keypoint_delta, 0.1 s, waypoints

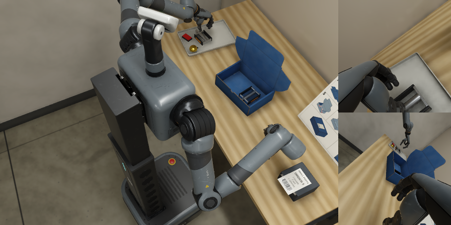R 377 1267 655, 12 99 11, -21 -9 97, 50, tips 17 14 124, 27 80 125, 6 80 125, -16 80 121. L 140 1326 1415, 0 100 -2, -88 -1 -48, 37, tips 17 -20 124, 26 -72 125, 6 -74 125, -13 -40 66. Base. Camera 2219, -4 84 54, 100 5 0

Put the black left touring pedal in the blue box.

R500501499502500496500498505t500500500i500500500m500500500r500500500 L499514500456499477543499525t500525500i502474500m500475500r500500501 B500500500
